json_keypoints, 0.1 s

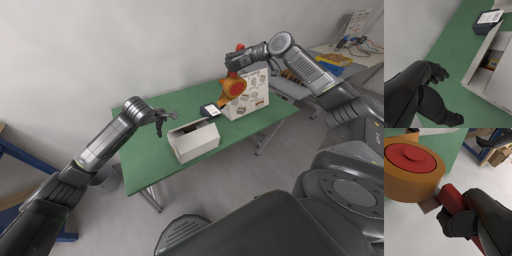R 587 -459 448, 97 -13 -21, 1 87 -49, 0, tips 36 61 97, 19 32 82, 6 30 78, -8 26 75, -19 29 72. L 496 -74 249, 5 -1 -100, -89 46 -5, 80, tips 15 1 125, 21 -94 125, 4 -95 125, -12 -95 122, -28 -96 106. Base. Head -24 47. Camera 66 -36 688, 62 -27 -74, -41 -91 0
{"right": {"points": [470.3, -443.7, 473.8, 586.4, -468.2, 453.3, 586.6, -450.7, 443.5], "thumb": [36.0, 61.2, 96.6], "index": [19.3, 31.8, 81.8], "middle": [5.6, 30.4, 78.4], "ring": [-8.0, 25.8, 74.9], "little": [-18.8, 28.7, 71.7]}, "left": {"points": [489.6, -72.0, 368.5, 451.2, -50.9, 246.0, 540.4, -96.6, 251.3], "thumb": [15.0, 0.9, 124.6], "index": [20.6, -94.2, 125.4], "middle": [4.0, -94.7, 125.2], "ring": [-12.4, -95.2, 121.9], "little": [-27.8, -96.1, 106.4]}, "base": [0.0, 0.0, 0.000], "head": [-0.418, 0.827]}

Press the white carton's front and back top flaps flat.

{"right": {"points": [470.0, -443.6, 475.2, 586.0, -468.1, 454.0, 586.2, -450.7, 444.1], "thumb": [35.6, 61.8, 96.0], "index": [19.1, 31.1, 79.3], "middle": [5.8, 31.7, 73.7], "ring": [-8.3, 26.3, 70.8], "little": [-17.9, 28.9, 66.1]}, "left": {"points": [497.6, -128.8, 347.3, 456.0, -104.5, 226.5, 543.5, -153.3, 228.1], "thumb": [15.4, 0.8, 124.1], "index": [20.6, -95.0, 125.7], "middle": [4.0, -94.5, 125.2], "ring": [-12.5, -95.3, 121.9], "little": [-27.8, -96.0, 106.4]}}
